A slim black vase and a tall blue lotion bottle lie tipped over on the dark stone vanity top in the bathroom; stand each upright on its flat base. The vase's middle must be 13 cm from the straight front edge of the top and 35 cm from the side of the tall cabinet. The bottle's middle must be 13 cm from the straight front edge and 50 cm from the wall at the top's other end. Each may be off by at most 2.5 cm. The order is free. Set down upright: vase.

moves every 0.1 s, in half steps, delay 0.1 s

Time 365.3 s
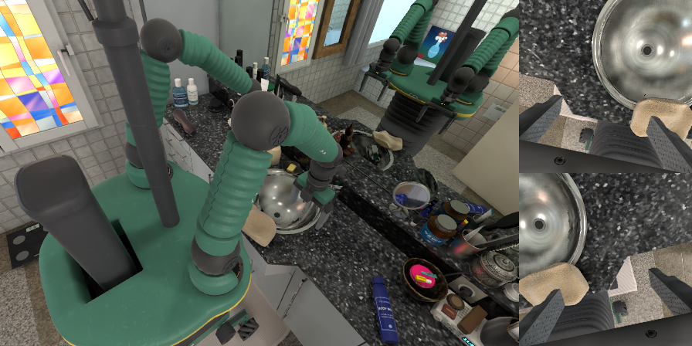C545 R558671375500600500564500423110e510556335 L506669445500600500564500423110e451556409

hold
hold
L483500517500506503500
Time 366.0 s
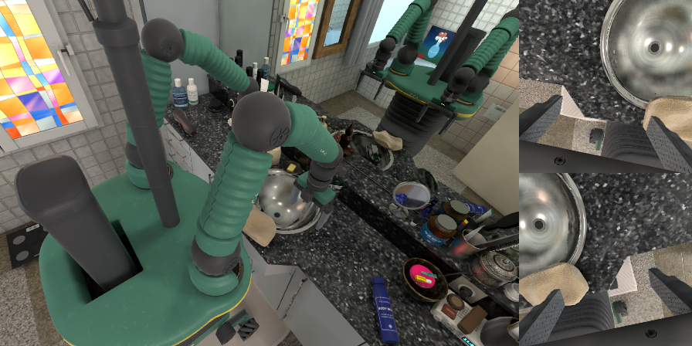C545 R558671375500600500564500423110e510556335 L500670451497600501557502418110e451557412

L429510585503532511500
L428512586503532511500
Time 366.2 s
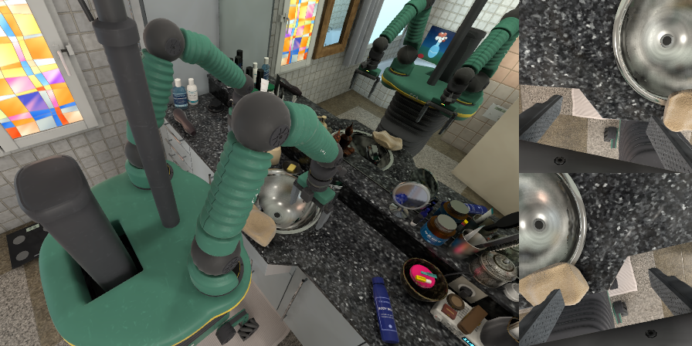C545 R558671375500600500564500423110e510556335 L494671459494600501547504412110e451558415

L427512585503532511500
L427512588503532511500
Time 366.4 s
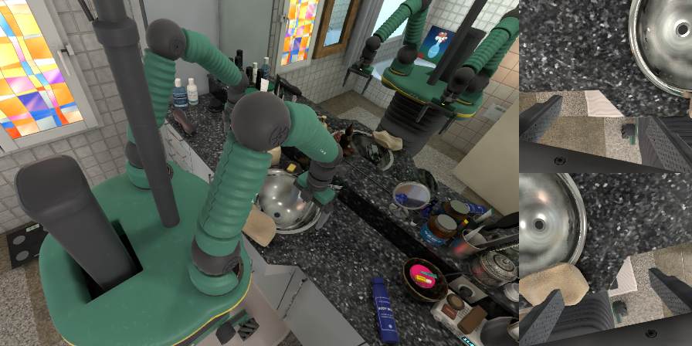C545 R558671375500600500564500423110e510556335 L486673468490599503537506407110e451559419

L427512588502532513500
L428510586503532511500
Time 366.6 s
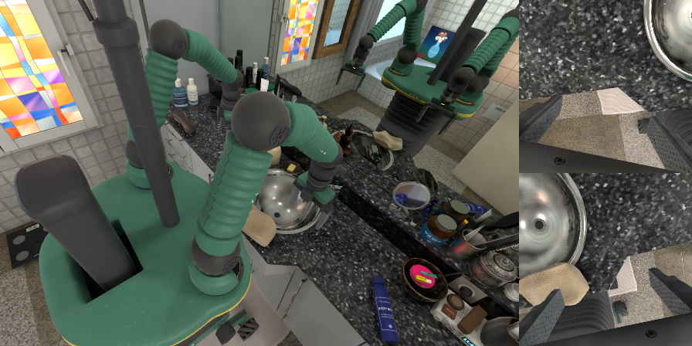C545 R558671375500600500564500423110e510556335 L479674477486599504525508404110e451560423

L428510586503534511500
L429510588503534511500
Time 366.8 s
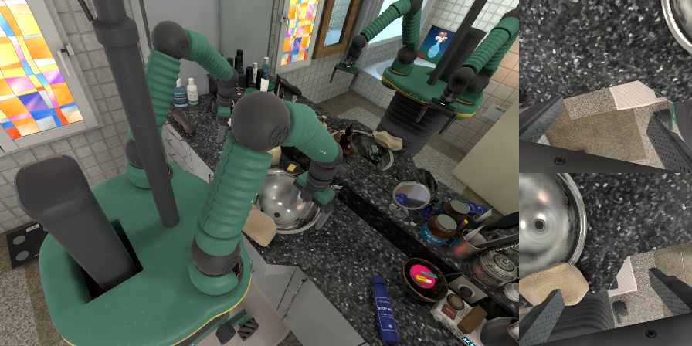C545 R558671375500600500564500423110e510556335 L469676489482598507510509401110e451563430

L429512588503532511500
L429510588503532511500
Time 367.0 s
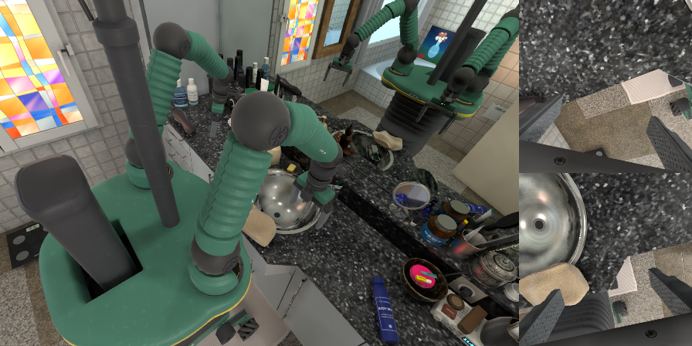C545 R558671375500600500564500423110e510556335 L464677496480598509501509400110e450565432

L429510588503534511500
L431510586504534510500
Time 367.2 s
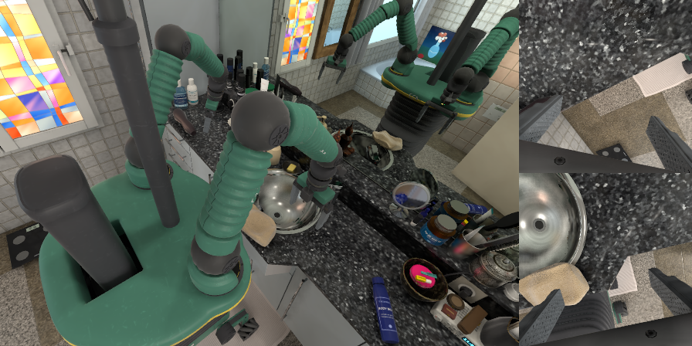C545 R558671375500600500564500423110e510556335 L457679505477597512489509401110e449567437

L431512586504532510500
L431514586504532513500
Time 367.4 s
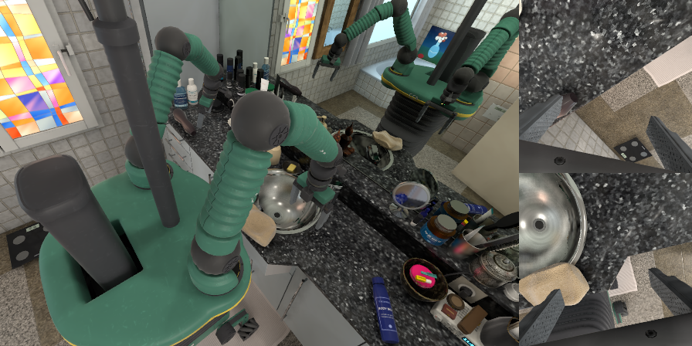C545 R558671375500600500564500423110e510556335 L448681516475596516474509404110e446572444

L432516588504534513500
L434520586504534510500
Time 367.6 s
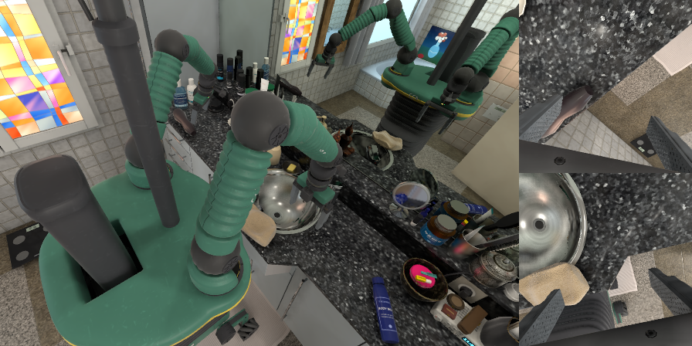C545 R558671375500600500564500423110e510556335 L440683525473594519462508408110e444576449

L434524586504532510500
L435526585504532510500
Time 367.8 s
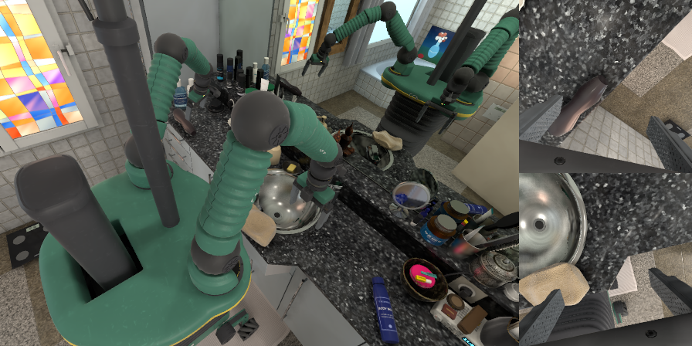C545 R558671375500600500564500423110e510556335 L435684532472594522454507412110e442578452

L436530583503534511500
L438534582506534511500
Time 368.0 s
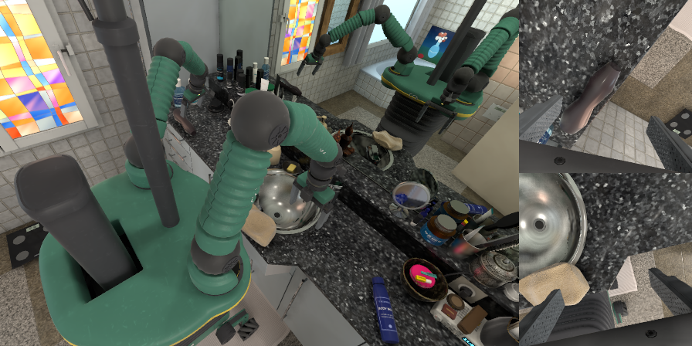C545 R558671375500600500564500423110e510556335 L428688541472592526444506417110e439584457

L442538580504532510500
L446538573504530510500
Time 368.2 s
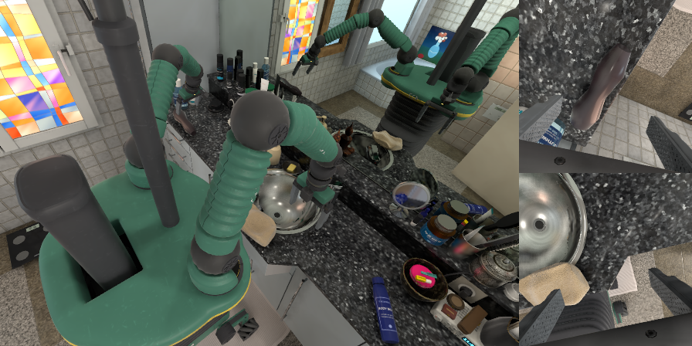C545 R558671375500600500564500423110e510556335 L421692550471591530434504425110e435590462

L452538565504528510500
L461534554504520507500
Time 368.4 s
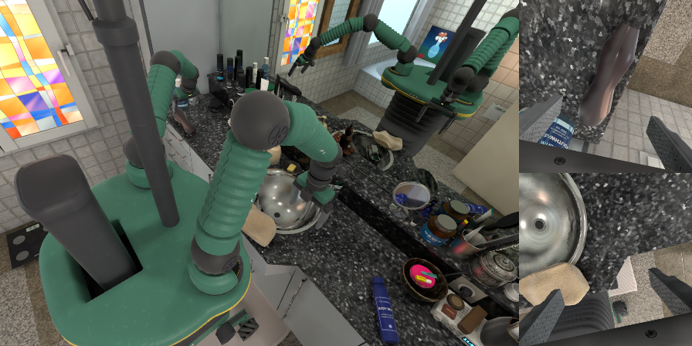C545 R558671375500600500564500423110e510556335 L415696558471590533426501433110e431598466

L467530546503512503500
L475524537
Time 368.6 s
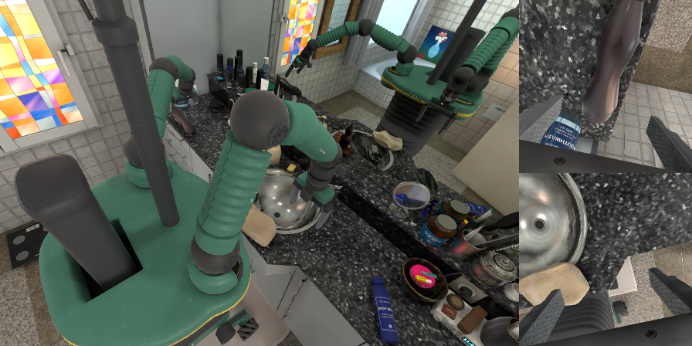C545 R558671375500600500564500423110e510556335 L410700564471589536421499439110e428605469

L482518527
L492508514
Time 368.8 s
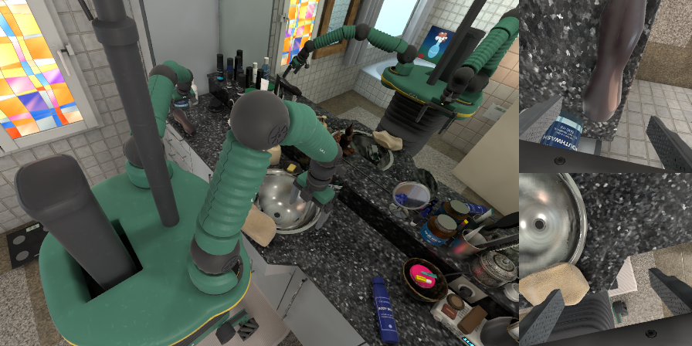C545 R558671375500600500564500423110e510556335 L407703568472589536420499441110e426612471

L497500503
L500496497503500500500
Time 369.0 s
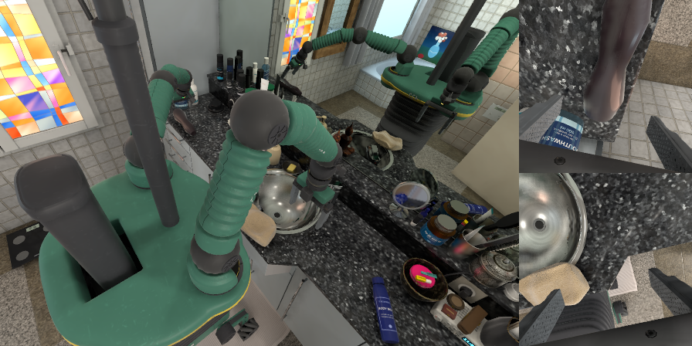C545 R558671375500600500564500423110e510556335 L406705570472589537420499440110e425616471

L501494496
hold
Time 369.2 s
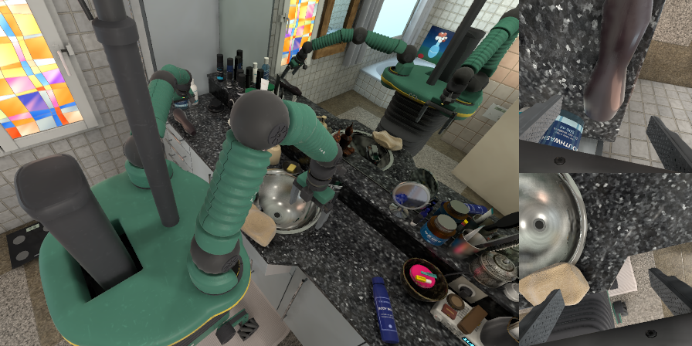C545 R558671375500600500564500423110e510556335 L406705570472589537420500440110e425616471

hold
hold
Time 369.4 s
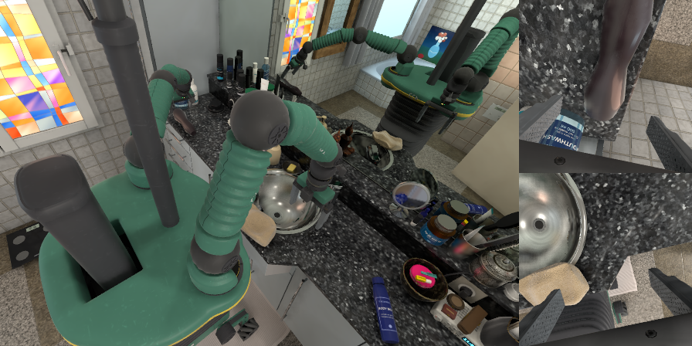C545 R558671375500600500564500423110e510556335 L406705570472588538420500440110e425615471

hold
L500494494
L501492493
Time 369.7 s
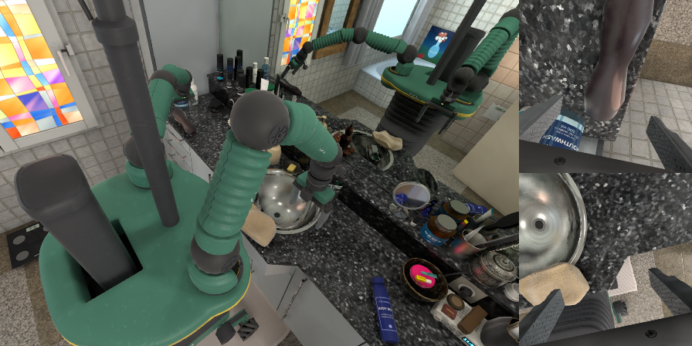C545 R558671375500600500564500423110e510556335 L406705570472588538420500440110e425615471

hold
hold
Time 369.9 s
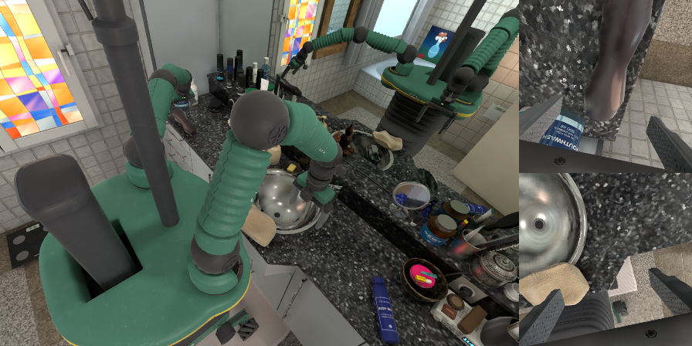C545 R558671375500600500564500423110e510556335 L406705570472588538420500441110e425614471

hold
L503514494503500503478
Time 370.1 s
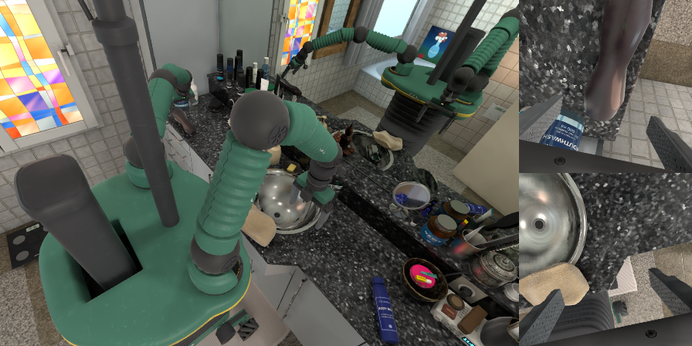C545 R558671375500600500564500423110e510556335 L406705570472588538420500441110e425614471

L507534490506502503500
L511552488509502506500
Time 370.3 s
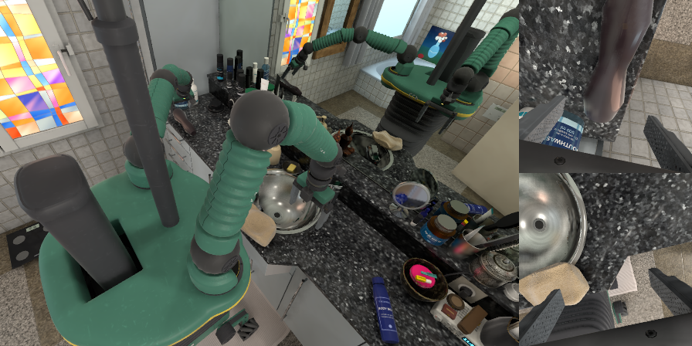C545 R558671375500600500564500423110e510556335 L407707569471588539420500441096e426615471

L511556488510500507500
L512556487509500506500
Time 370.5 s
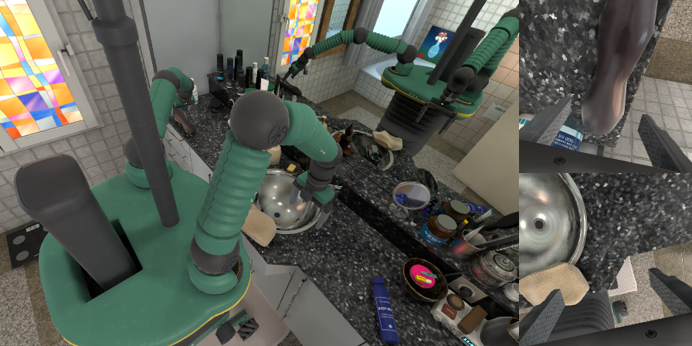C545 R558671375500600500564500423110e510556335 L408713568470586541419500441088e428615471

L510552487509500506500
L505542489506500506500
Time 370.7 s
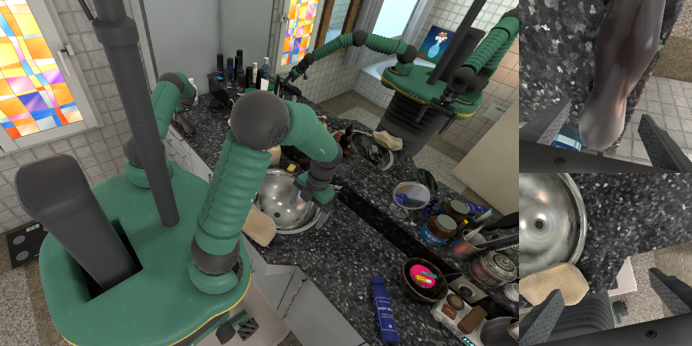C545 R558671375500600500564500423110e510556335 L409721567468584545419500441088e433619472

L505536489504500504500
L504526490
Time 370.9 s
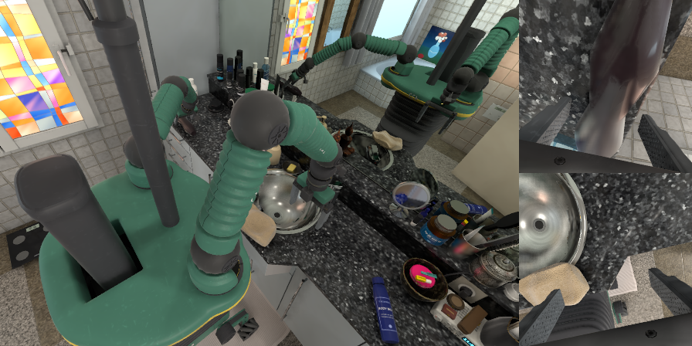C545 R558671375500600500564500423110e510556335 L410725566466582546419500441088e435622472

L504518493
L500506494
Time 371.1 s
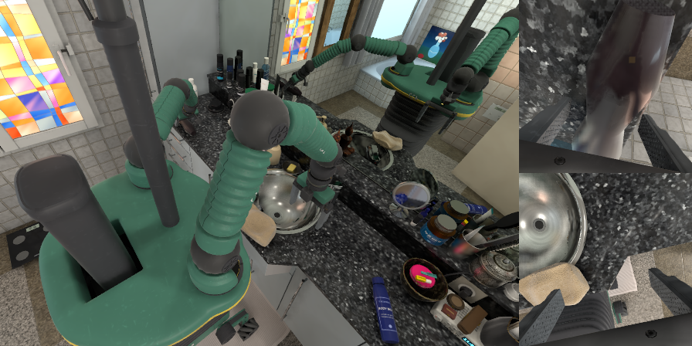C545 R558671375500600500564500423110e510556335 L410727566466582546419500441088e436623472

hold
hold
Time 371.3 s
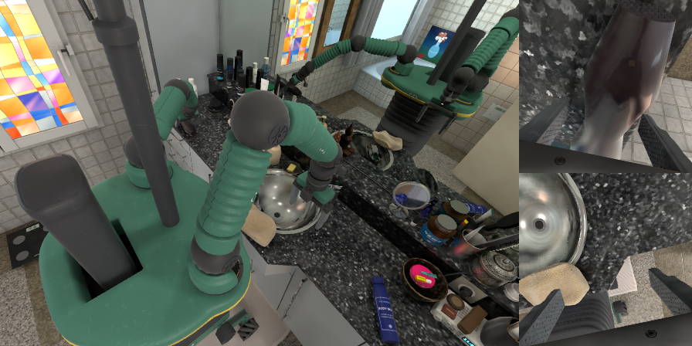C545 R558671375500600500564500423110e510556335 L410728566466582546419500441088e436623472

hold
L500496497500500500460
L500496497501500501460
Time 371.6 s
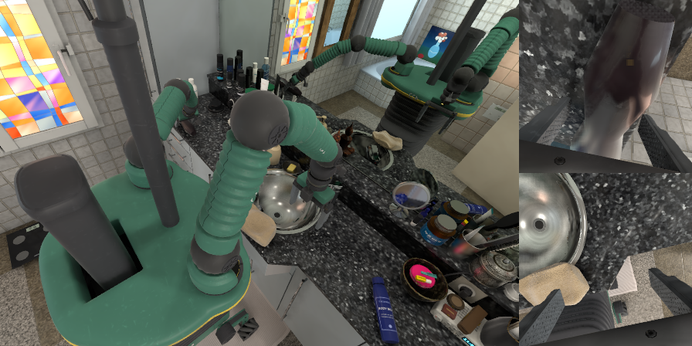C545 R558671375500600500564500423110e510556335 L410728566466582546419500441088e436623472

L500496497501500501460
L500496497500500500460
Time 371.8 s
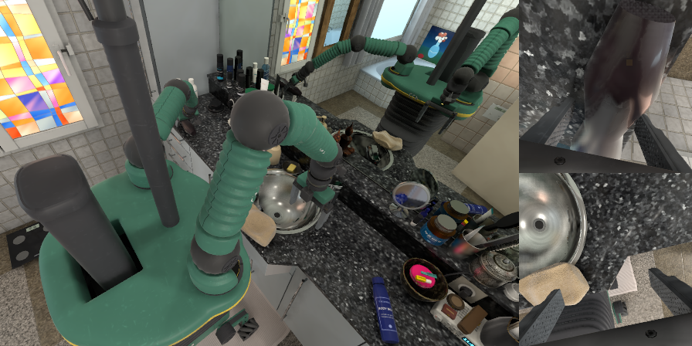C545 R558671375500600500564500423110e510556335 L410728566466582546419500441064e437624472

L500496497500500500460
L500496497500500500490
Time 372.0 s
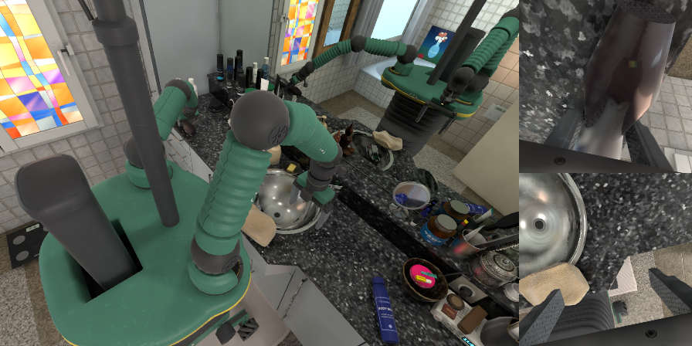C545 R558671375500600500564500423110e510556335 L410728566466582546419500441048e437624472

L500486497500500500490
L500468497501500499490
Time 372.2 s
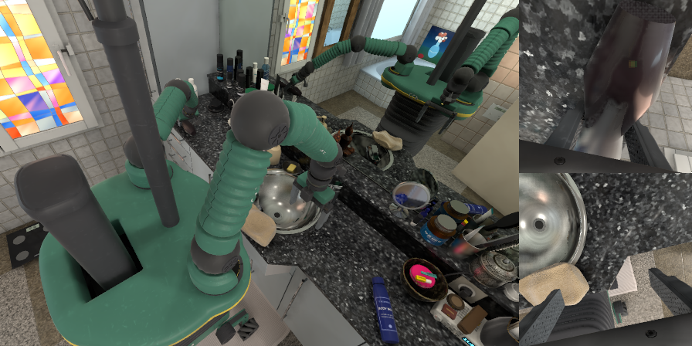C545 R558671375500600500564500423110e510556335 L410728566466582546419500441048e437623472

L500446497500496494500
L503432494500490486500
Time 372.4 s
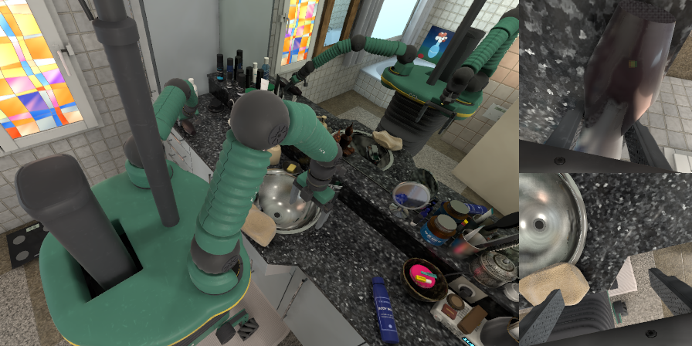C545 R558671375500600500564500423110e510556335 L410725566466582546419500441048e436619472

L504432493498484479500
L508440494497482472500
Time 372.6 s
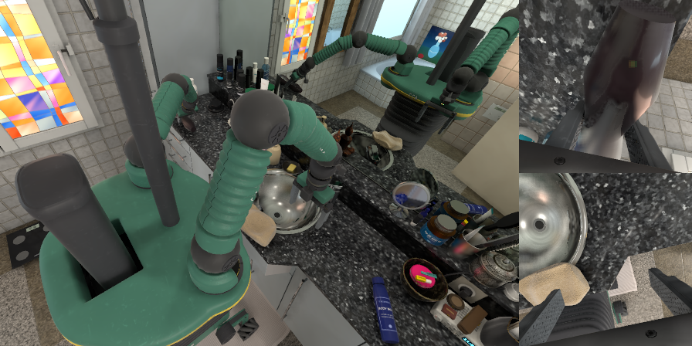C545 R558671375500600500564500423110e510556335 L411719566469584544422505437048e432614471

L511452494497480469500
L513458496497478466500
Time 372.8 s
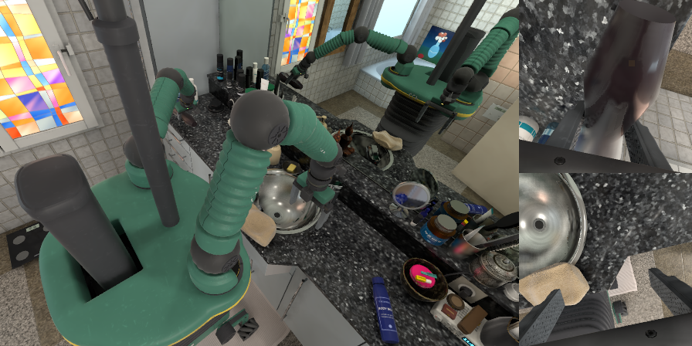C545 R558671375500600500564500423110e510556335 L411715565473587542426509433048e430612471

L515460495497476466500
L518462495498476468500
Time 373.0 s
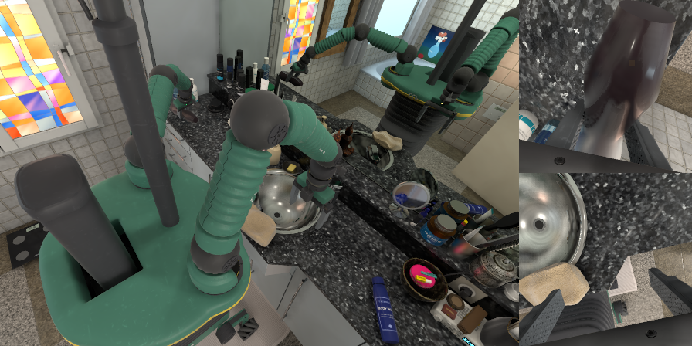C545 R558671375500600500564500423110e510556335 L413710565483591538435518426048e423610470

L520464494497478469500
L520466494497478469500
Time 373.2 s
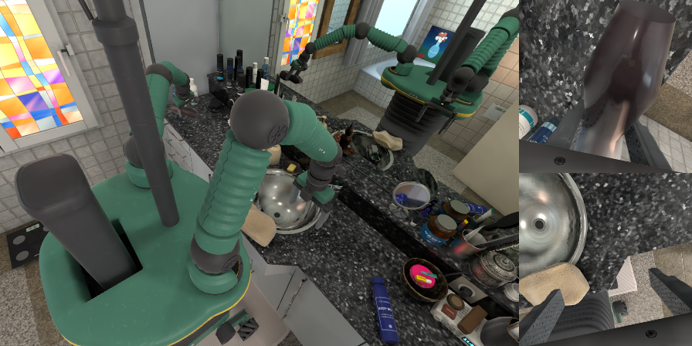C545 R558671375500600500564500423110e510556335 L415707565490593536444524421048e420609469

L521468495498478468500
L523472497498478468500
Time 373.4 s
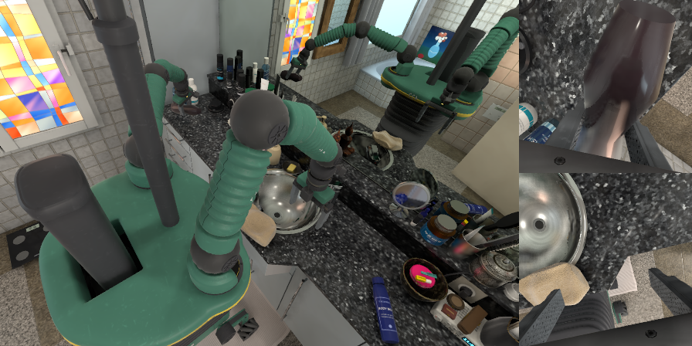C545 R558671375500600500564500423110e510556335 L417705565498594534454529416048e417609469

L523474494495478468500
L523476494497478469500
